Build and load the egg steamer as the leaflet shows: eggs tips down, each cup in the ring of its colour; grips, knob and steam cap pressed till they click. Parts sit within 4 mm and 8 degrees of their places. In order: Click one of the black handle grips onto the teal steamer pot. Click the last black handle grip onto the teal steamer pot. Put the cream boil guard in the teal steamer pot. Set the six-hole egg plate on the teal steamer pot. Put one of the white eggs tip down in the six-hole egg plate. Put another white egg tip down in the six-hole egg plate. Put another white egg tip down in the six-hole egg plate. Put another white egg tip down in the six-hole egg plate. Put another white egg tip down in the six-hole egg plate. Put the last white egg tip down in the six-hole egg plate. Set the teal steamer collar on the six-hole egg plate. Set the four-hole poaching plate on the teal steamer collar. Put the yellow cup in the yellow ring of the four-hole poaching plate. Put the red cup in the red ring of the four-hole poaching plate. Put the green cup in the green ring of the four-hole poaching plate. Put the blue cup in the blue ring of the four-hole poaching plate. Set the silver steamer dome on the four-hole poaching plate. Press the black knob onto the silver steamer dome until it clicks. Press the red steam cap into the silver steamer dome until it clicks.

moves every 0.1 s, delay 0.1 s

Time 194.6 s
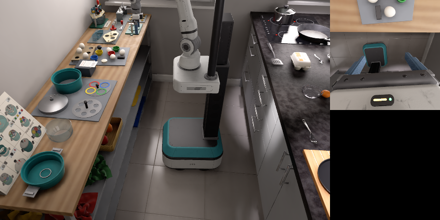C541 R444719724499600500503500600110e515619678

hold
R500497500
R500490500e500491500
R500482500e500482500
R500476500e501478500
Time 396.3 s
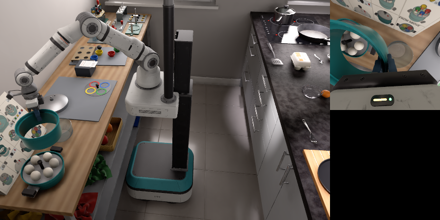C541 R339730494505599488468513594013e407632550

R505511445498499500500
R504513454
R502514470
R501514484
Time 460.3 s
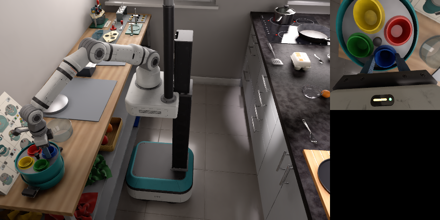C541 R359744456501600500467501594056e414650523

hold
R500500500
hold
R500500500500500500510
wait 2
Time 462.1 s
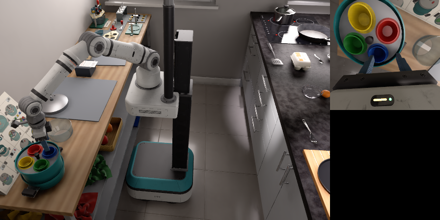C541 R356737464500600499467501594056e414643529

R481500561
R481502562
R481503562501501500500
R481504561
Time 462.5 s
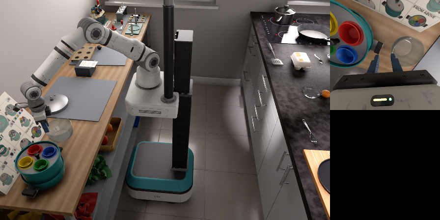C541 R347737490500600499467501594032e411633543

R480506561
R480506561
R481507561
R481507561500501500500
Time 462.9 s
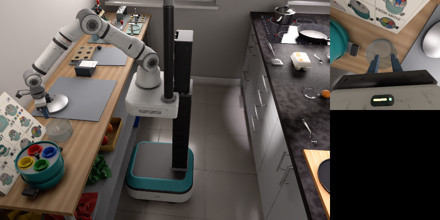C541 R338739517500600499468501595032e407630555

R481508561
R480508561
R481509561
R481510560
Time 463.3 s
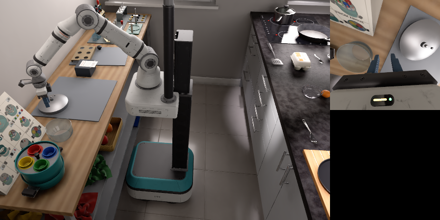C541 R330743544500600499469501595032e401629568

R481511559
R483513553
R485514545501501500500
R491515530
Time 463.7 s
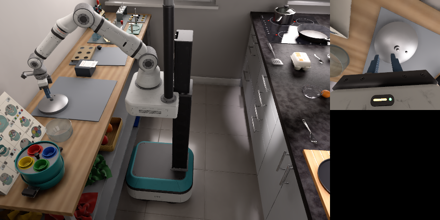C541 R321748572500600499469501595032e394635582

R495514516
R498509506
hold
hold
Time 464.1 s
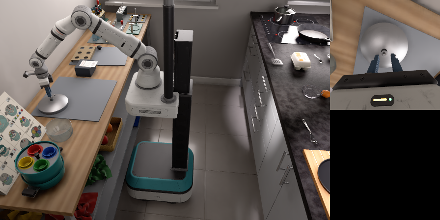C541 R318753579500600500469500595032e391637584

hold
hold
R501509498
R502519497
R501523498
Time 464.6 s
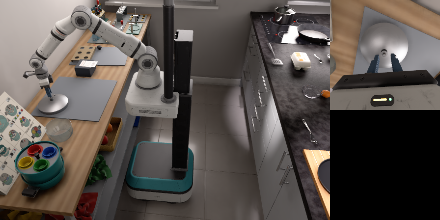C541 R319756578500600500469500595032e390639584

R500519499
R500511500
hold
hold
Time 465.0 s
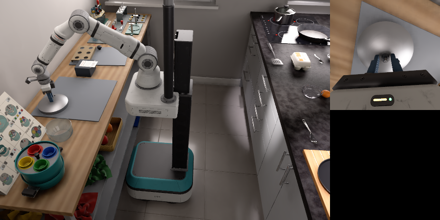C541 R319763578500600500469500595032e388642583

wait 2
R501499500500500500469
hold
R500500500
hold
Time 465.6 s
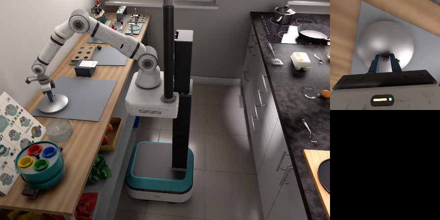C541 R319763578500600500469500595022e388642583

hold
hold
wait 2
R501490499
R502479497
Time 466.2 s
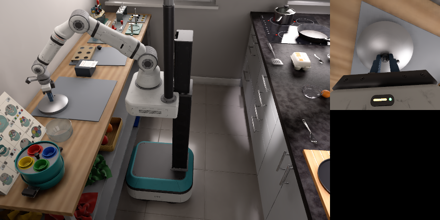C541 R319763578500600500469500595021e388642583

R509468487
R517462475
R522462462
R523467454
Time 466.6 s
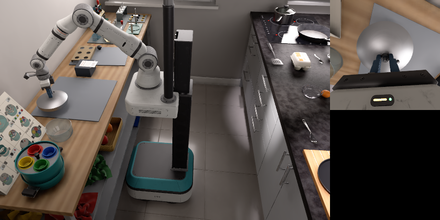C541 R324749570500600500469500595021e394634581

R522472449500501500500
R521475447
R520476445
R518478444
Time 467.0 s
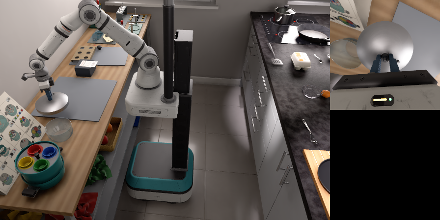C541 R335736545500600500470500595021e407624569

R516479443500501500500
R515481443
R513482442
R511483441499501500500
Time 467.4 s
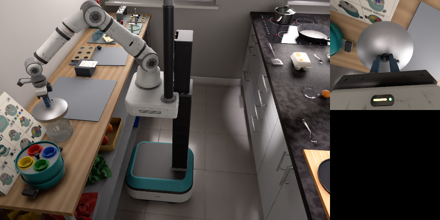C541 R341729523500600501471499596021e411623561

R510484441
R509485441
R508486440500501501500
R506488439
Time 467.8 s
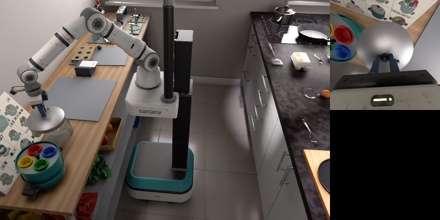C541 R345722497501600500472500596021e414627550

R504490439
R502492440
R499497446499501500500
R498501454
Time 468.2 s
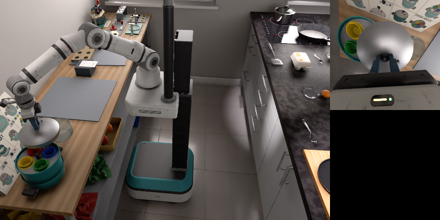C541 R347719470500600501473499596021e412638535

R497505468
R497507480
R498505492
R500501498
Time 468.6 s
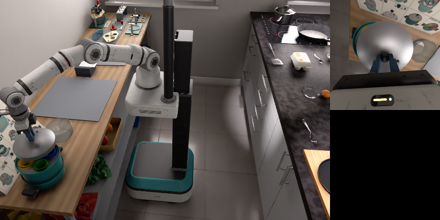C541 R346722457501600500474500596021e409652526

hold
hold
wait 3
R500498501
hold
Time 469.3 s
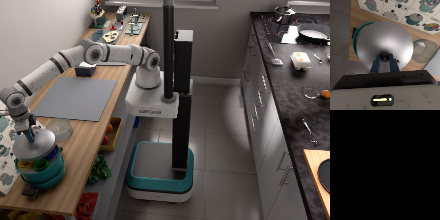C541 R346722457500600500474500596021e409652525

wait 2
R502502495
R504506489
R505510482501500500500
R506512480
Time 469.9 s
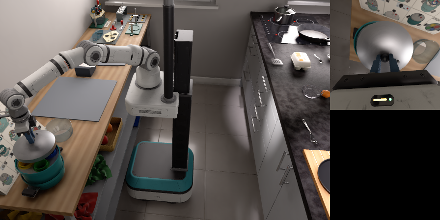C541 R347724454500600500474500596021e409657522

R504515486
R502516494
R501514499
R501510500
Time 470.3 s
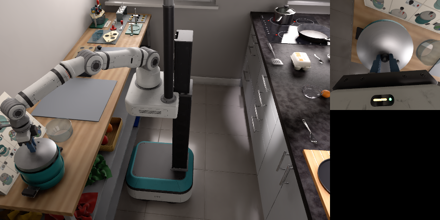C541 R348731449500600501474499596021e408663519

R501504500
hold
hold
R500500500501500500526
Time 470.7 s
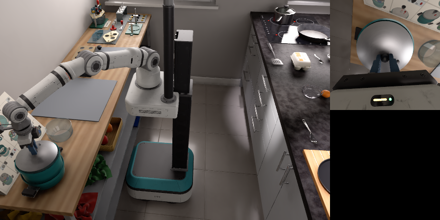C541 R349733449501600500474500597021e408663519

hold
hold
hold
hold
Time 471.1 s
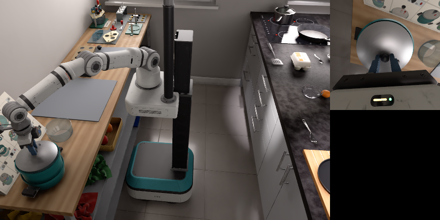C541 R348733449501600501474500597031e408664519

hold
R500498501
R500489501
R500479504
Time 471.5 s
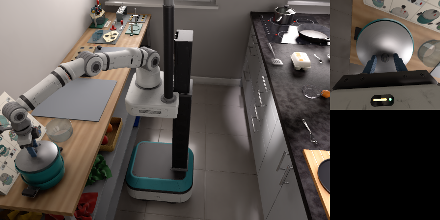C541 R349733449501600501474499597047e408664519

R501477521499501500500
R502482542499502500500
R504489558500503501500
R504496564500503501500
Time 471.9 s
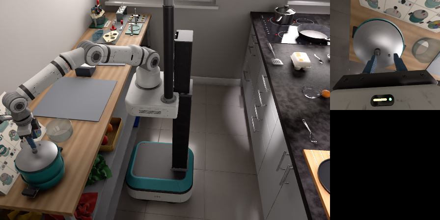C541 R349725458500600500475500597047e410650526

R504501565500503500500
R504502565500503500500
R504503565501503501500
R504504565501504501500
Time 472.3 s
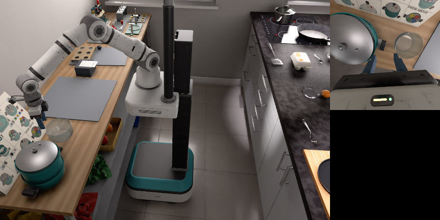C541 R350724486499600499480500598047e415630543

R504505565501504501500
R504505565500504501500
R504506565500504500500
R504506564500504500500
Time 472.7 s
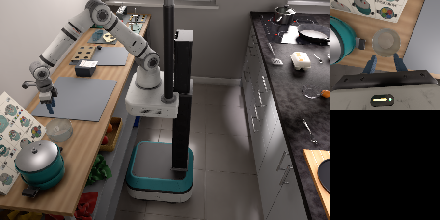C541 R351727518497600499487500599047e420617561

R503506564501504501500
R503506564501504501500
R503507564500504501500
R503507564500504501500
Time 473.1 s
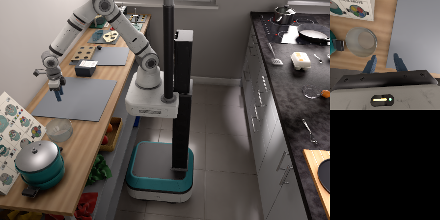C541 R352729543496600500492500600047e423613571

R503507564501504501500
R504507564501504501500
R503508564501505501500
R503508564501505502500
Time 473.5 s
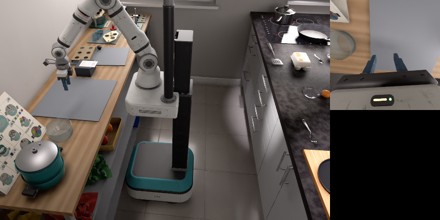C541 R354732571494600500498500600047e424611583

R503508564501504502500
R503508564500504501500
R502508564500505501500
R502508565501505501500
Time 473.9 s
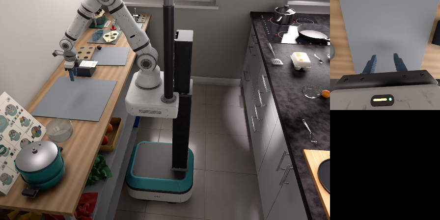C541 R355736603492600500506501600047e424611597

R502508565501505501500
R502509564501505501500
R501509564501504501500
R502509565501504501500
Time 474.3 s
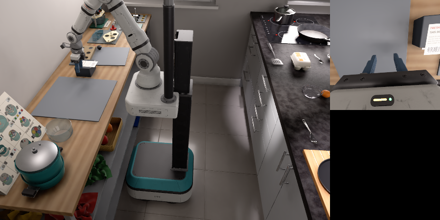C541 R356740628490599501512500599047e422613606

R502508565501505501500
R502509565501505501500
R501509565501504502500
R501509565501504502500
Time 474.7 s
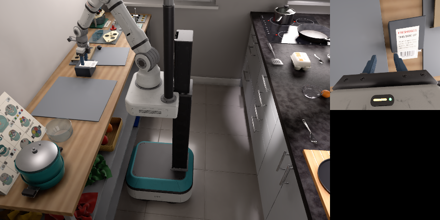C541 R357744656489599502519500598047e419619621

R502509565501504501500
R502510565501504501500
R502510565500504501500
R502509565500504501500
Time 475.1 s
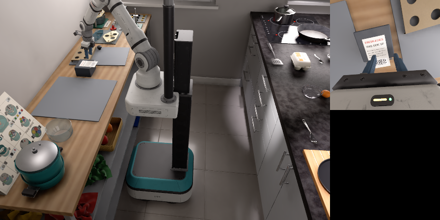C541 R358748684487599503525500597047e418627636

R502509565501504501500
R502510564501504501500
R503510564501504501500
R503510565501504501500
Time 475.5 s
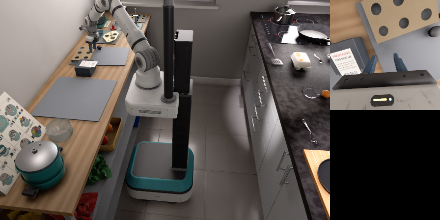C541 R360752716485599504531501595047e417645656

R502510565501503501500
R502511563501503501500
R501511558501503501500
R501511550501502501500
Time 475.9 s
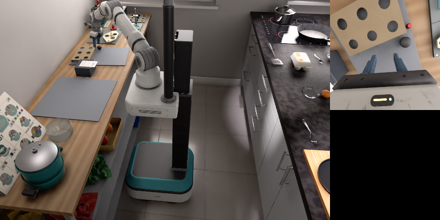C541 R361756741485599505535501594047e418662667

R500512534
R499512519501501500500
R498507509
hold
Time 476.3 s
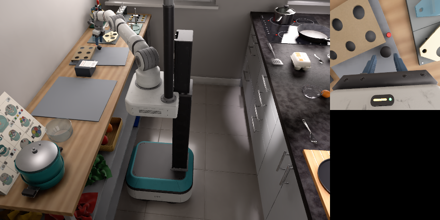C541 R361761756484599506537501593047e418686675

hold
hold
hold
hold
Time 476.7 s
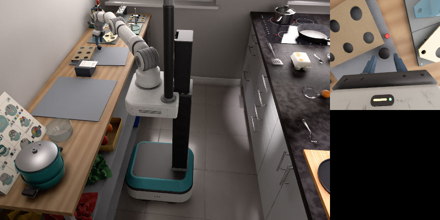C541 R361762757484599506537500593047e418688675

R498510499
R497520499
R497523500
R497519501
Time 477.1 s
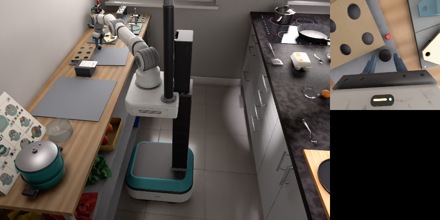C541 R360767757484599506537500593047e417691675

R499511500
hold
R500499500
hold
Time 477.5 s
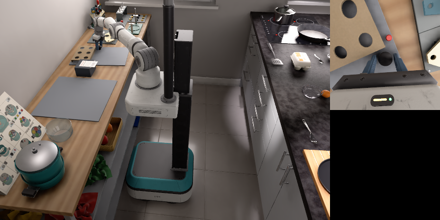C541 R359771757484599506537500593047e417697675

R500500500500500501460
R500500500500500501460
R500499500500500500460
R500500500500500500461
